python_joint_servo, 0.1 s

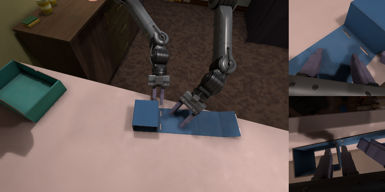R joints 4 -3 -48 61 38 -16 21, 503 -14 37, 84 2 -55, -1 100 3, 22. L joints 17 -6 10 48 -36 -32 149, 570 76 21, 46 -54 -70, -76 -65 0, 61. Torso joints 611. Base. Camera 856 -46 641, -53 -5 -84, -8 100 0
right.servo_j([0.072, -0.049, -0.831, 1.064, 0.664, -0.278, 0.361])
right.gripper.move(0.022)
left.servo_j([0.291, -0.096, 0.168, 0.841, -0.625, -0.556, 2.604])
left.gripper.move(0.061)
torso.move(0.611)
base.move(0.000, 0.000, 0.000)

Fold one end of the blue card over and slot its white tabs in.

right.servo_j([0.022, 0.079, -0.885, 1.272, 0.619, -0.370, 0.339])
left.servo_j([0.136, -0.127, 0.160, 1.128, -0.567, -0.618, 2.694])
left.gripper.move(0.064)
